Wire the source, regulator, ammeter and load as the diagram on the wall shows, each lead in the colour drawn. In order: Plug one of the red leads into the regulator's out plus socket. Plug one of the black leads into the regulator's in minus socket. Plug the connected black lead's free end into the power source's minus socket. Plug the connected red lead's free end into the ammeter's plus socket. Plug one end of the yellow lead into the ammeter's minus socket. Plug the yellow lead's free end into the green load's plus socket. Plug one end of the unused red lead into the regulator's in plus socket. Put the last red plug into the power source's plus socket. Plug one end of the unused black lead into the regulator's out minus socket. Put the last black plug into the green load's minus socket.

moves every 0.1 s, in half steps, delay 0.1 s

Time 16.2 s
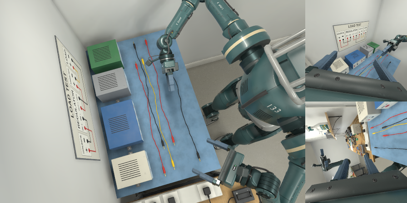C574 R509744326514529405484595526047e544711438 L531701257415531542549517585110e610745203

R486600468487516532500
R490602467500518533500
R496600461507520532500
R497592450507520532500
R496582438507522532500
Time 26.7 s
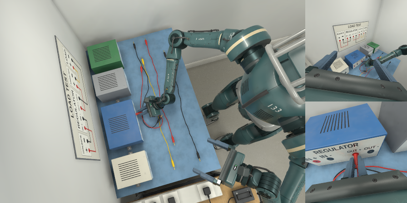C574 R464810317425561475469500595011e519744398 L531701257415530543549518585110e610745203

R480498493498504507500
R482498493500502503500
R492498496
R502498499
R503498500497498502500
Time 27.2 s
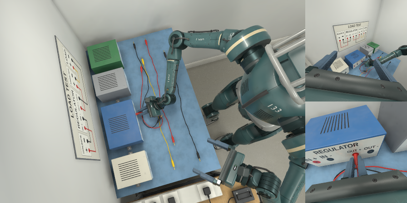C574 R464810317423559477471500596011e519745398 L531701257415531542549517585110e610745203

hold
hold
hold
R504498499501500502511
hold
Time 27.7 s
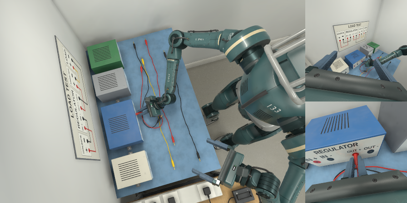C574 R464810317423559476471500596014e519745398 L530701257415531543549517585110e610745203

hold
hold
R501498502500500500504
R520484503
R537468502500502500510
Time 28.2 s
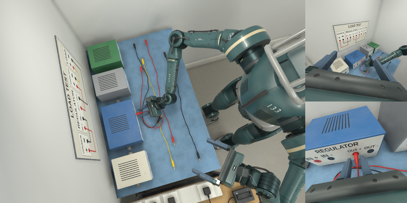C574 R466808318423558476470500596026e520745399 L531701257415531543549517585110e610745203

R536474498500512500500
R527488492499524498500
R520498493499532498500
R515500496499538498500
R510502497500538500500
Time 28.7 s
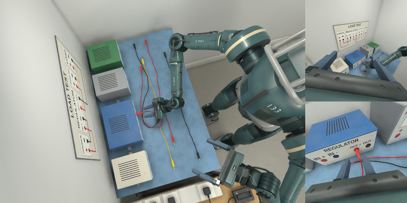C574 R473804317420560494493501600036e520749392 L531701257415531543549517585110e610745203

R512502496500538500500
R514502495499538498500
R514502495499538498500
R515502494500538500500e502516443
R517504492500536500500
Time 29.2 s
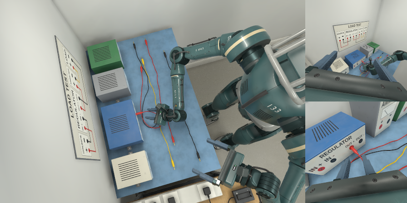C574 R477805315424561522529502596036e521755377 L531701257415531542549517585110e610745203

R516504491499536498500
R517504490499538498500
R517504490500538500500
R518504491499536498500
R520504490499536498500
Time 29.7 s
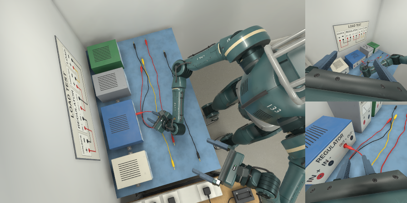C574 R481807313437562547561502579036e524759362 L531701257415531542549517585110e610745203

R519504488500538500500
R519504488499538498500e512494443
R518504487499536498500e494468445
R518504487498536501500e485456444
R519502488498538501500e494464445
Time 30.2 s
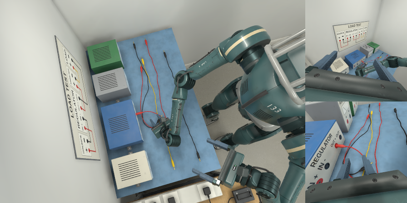C574 R487808310458564565585502552036e525755346 L531701257415531542549517585110e610745203

R520502487499538498500e508474447
R520504487498536497500e516482448
R517504490499530498500e519488456
R513504490499524498500
R510502493499516498500
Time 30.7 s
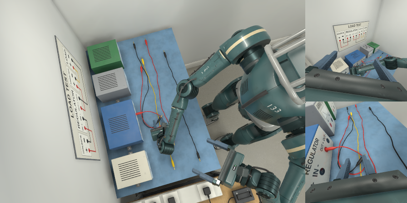C574 R492809307482565574597501523036e529750332 L531701257415531543549517585110e610745203

R505500496500508500500
hold
hold
hold
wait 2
R497524510497502500496
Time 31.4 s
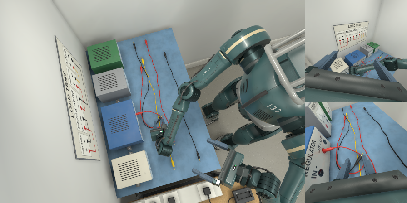C574 R492809306484565574598500520036e530749331 L531701257415531543549517585110e610745203

R494546519496504498500
R496550518
R499542508
R500526503500500500500
R500510500
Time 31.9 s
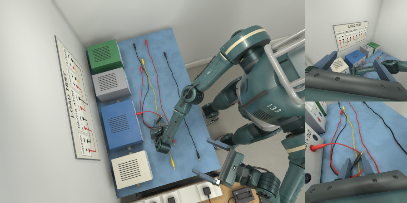C574 R491820310487566574598500518032e535751326 L531701257415531542549517585110e610745203

hold
hold
hold
R500500507
R504500515500500500468
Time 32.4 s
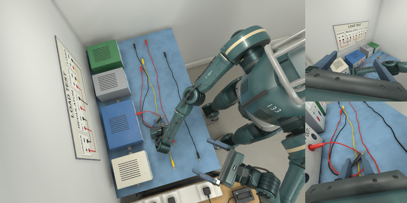C574 R491820310487566574598500518032e534751328 L531701257415531543549517585110e610745203

R505500514
hold
hold
hold
hold
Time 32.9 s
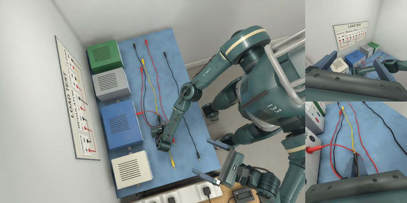C574 R492820312487566574598500518011e532753332 L531701257415531543549517585110e610745203

hold
hold
R496486498500492500500
R493472498500482500500
R492464499500472500500
R490464497500468500500
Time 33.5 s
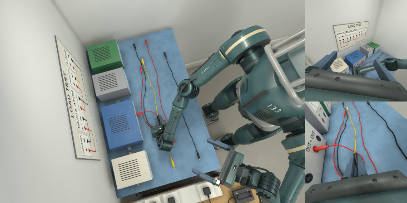C574 R491815311477566571595500530011e528754339 L531701257415531543549517585110e610745203

R489474496500466500500
R488484494500464500500
R488488494500464497500
R488488494500464497500
R487490492500464500500
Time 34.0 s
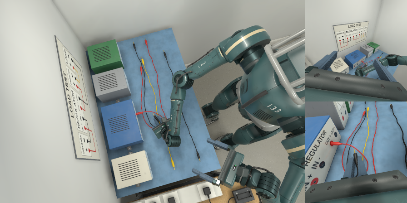C574 R488810310455567559579500561011e522753349 L531701257415531543549517585110e610745203

R487490492500464500500e479484528
R487492492500464500500
R488494491499464498500
R488494491499464498500
R487494490500466500500
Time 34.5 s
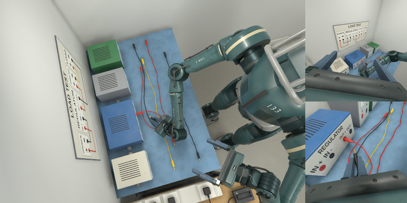C574 R485807307437567540554500584011e517749358 L531701257415531543549517585110e610745203

R486498488500466500500
R485500486499464498500
R486504488499462498500
R488506487500464500500
R488506487500464500500
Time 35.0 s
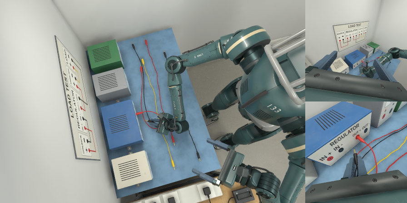C574 R481808304427566516522500598011e514745366 L531701257415531543549517585110e610745203

R488506487500464500500
R487508490499464498500
R488508491499464498500
R490508490500464500500
R490508490500466500500
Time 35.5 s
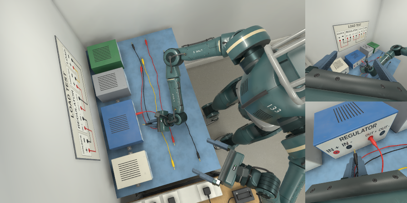C574 R478809301426566490487500599011e512741374 L531701257415531543549517585110e610745203

R491506492499472498500
R494504495499482498500
R498502497500490500500
hold
hold
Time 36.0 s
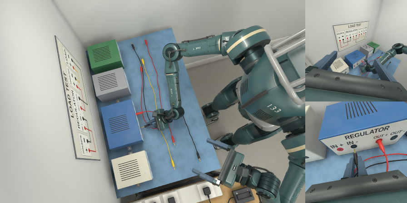C574 R476810299428566479472500596011e512740378 L531701257415531543549517585110e610745203

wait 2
R494498499500502500500
R489498498
R488498497
R489500496
R486500495
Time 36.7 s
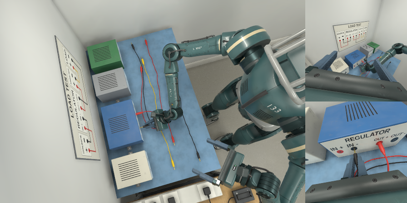C574 R474810299428566479473500596011e511739377 L531701257415531543549517585110e610745203

R484500495
R489500498
hold
hold
hold
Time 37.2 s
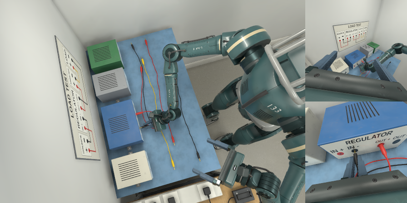C574 R473810298428567479472500596011e511739377 L531701257415531543549517585110e610745203

R485500496500502500500
R475500494502502499500
R472500493
R471498494
R472498493e497492492
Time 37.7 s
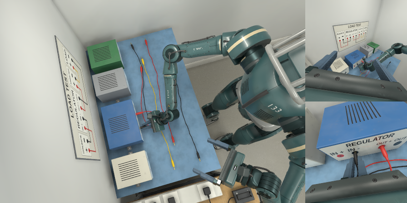C574 R470810297430568480473500596011e511739375 L531701257415530543549518585110e610745203

R476498495e496490495
R479498496498500504500
R480498497
R489498498
R498498501
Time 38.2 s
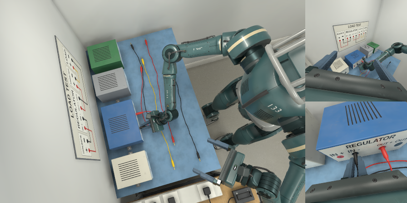C574 R470810297430569480473500596011e511737375 L531701257415531542549517585110e610745203

R501498502
hold
hold
R501500502500500503511
hold
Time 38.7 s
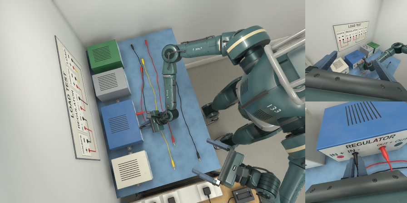C574 R470810297429567480473500596016e511738376 L531701257415531543549517585110e610745203

R501500502500500500500
hold
R510490503500500500504
R526474511
R526468535500506500516
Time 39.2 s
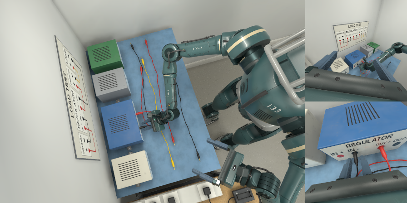C574 R473807299429567480473500596026e510737378 L531701257415531543549517585110e610745203

R511476574500514503500
R495490601501518504500
R486500608501518504500
R481504609501520504500
R480506607501520504500
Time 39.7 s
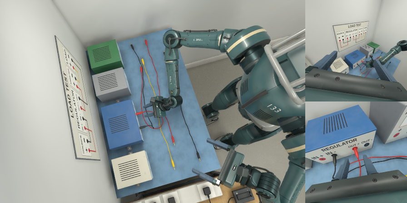C574 R472805324425565492488500599042e513734396 L531701257415531543549517585110e610745203

R480506607501518504500
R480506607502520503500e520482557
R481504609502520503500e522480553
R480504607501520504500e526484551
R481506609501520504500e527484550
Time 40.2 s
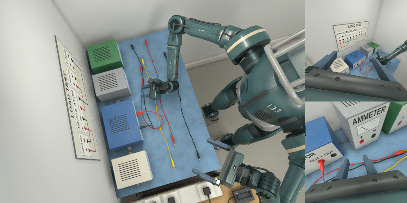C574 R466806354422562506507499600042e520729412 L531701257415531543549517585110e610745203

R481504609501520504500
R480504607501518504500
R480506607501518504500
R481504609501520504500
R481504609502520503500
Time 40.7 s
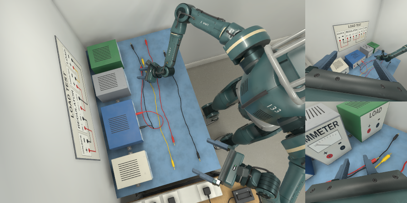C574 R460808384422559521525499597042e528725424 L531701257415531543549517585110e610745203

R483504608502520503500
R483504608501520504500
R483504608501518504500
R482504606501518504500
R484504599501518504500e505492506
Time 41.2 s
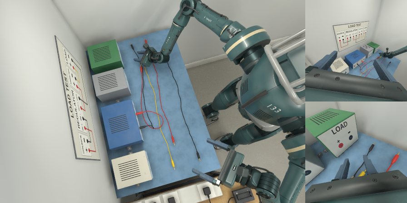C574 R455809414425556536543500590042e534723430 L531701257415531543549517585110e610745203

R488504584501516502500
R490500560501512502500
R495502536501508502500
R498502517
hold
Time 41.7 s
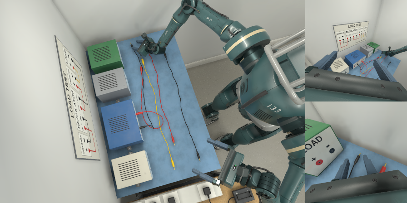C574 R453810429428555543551500586042e534722430 L531701257415531543549517585110e610745203

hold
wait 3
R491512504500500500496
R480524507
R474534509500498500500
R473540510
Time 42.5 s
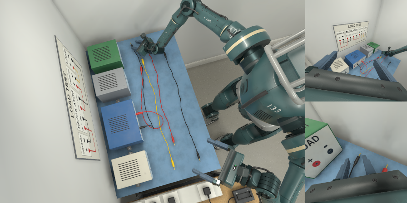C574 R450814430428555543551500586038e531726427 L531701257415531543549517585110e610745203

R479536508
R488528504
R496516501
R500508500
R500504500500498500462
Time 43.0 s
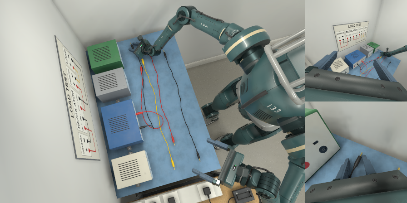C574 R446821431428555543551500586038e528731422 L531701257415531543549517585110e610745203

L498500501
R502504503499500498500
hold
R502502506
hold
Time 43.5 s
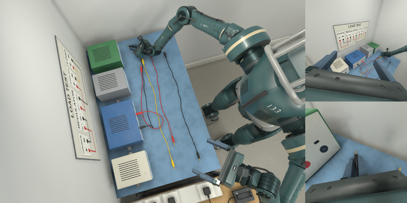C574 R446821431427555541550501587011e529731423 L531701257415531543549517585110e610745203

hold
hold
R504478492500496500500
R508454481500492500500
R517436460500488500500
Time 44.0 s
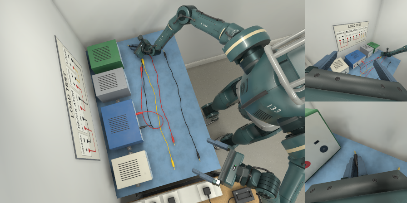C574 R447818430427555540548500588011e531727426 L530701257415531543549517585110e610745203

R528432437500484500500
R531438422500482500500
R530448413500482500500
R531460407500482500500
R531470402500482500500
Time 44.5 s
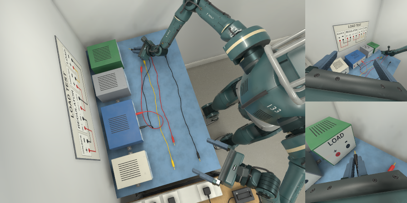C574 R454802411422555528534500594011e537719433 L531701257415531543549517585110e610745203

R531478397500482500500
R529484396500482500500e482504486
R529488398500482500500e477508480
R531490397497482500500e474512475
R533496398499482498500
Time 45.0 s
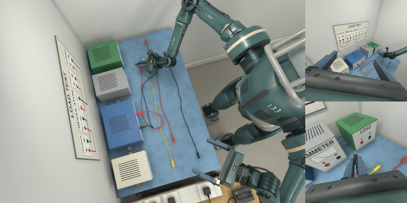C574 R463796383418555515517500598011e532720429 L531701257415531543549517585110e610745203

R532500399500482500500
R533506398500482500500
R533508398500482500500
R533508398500482500500
R535510396500482500500e464528442
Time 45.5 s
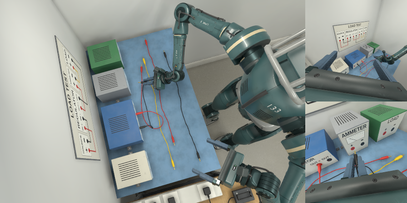C574 R473797354417555500500500600011e523728417 L531701257415531542549517585110e610745203

R535510396498482501500e465528434
R533510398497482500500
R535510399499482498500
R535510399500482500500
R535510399500484500500
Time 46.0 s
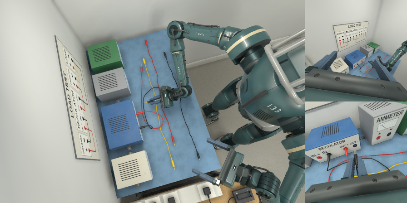C574 R483799326418555486483500599011e516737399 L531701257415531542549517585110e610744203

R535510396500484500500e485526419
R533510398500486500500e488524414
R532512399500490500500e496526411
R530514400
R529514401
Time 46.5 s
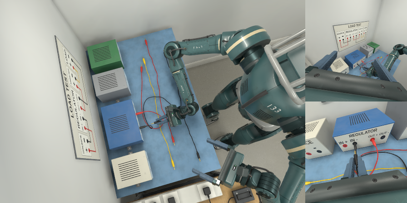C574 R492802298420555476471500596011e514745374 L531701257415531542549517585110e610744203

R527514400
R526514401
R518516404
R505516409
R484514425
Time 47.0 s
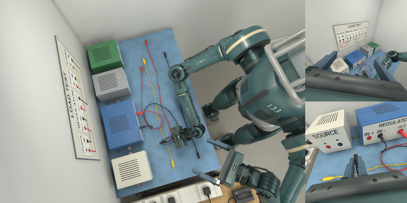C574 R498806270420555476472500596011e521751349 L531701257415531542549517585110e610744203

R466510441
R459508456
R460506467
R475504484
hold
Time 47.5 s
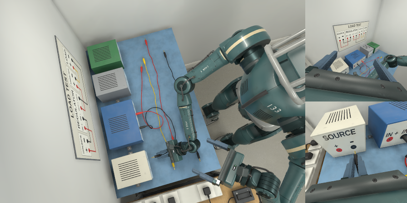C574 R490809257420555476472500596011e525751339 L531701257415531542549517585110e610744203

R498500501
hold
hold
R493502498500500497500
R486504495502502496500
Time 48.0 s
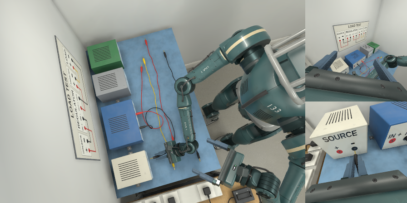C574 R489809256420556476471500596011e525750339 L531701257415531543549517585110e610744203

R486504495
R488502497
R485500496
R484498495
hold
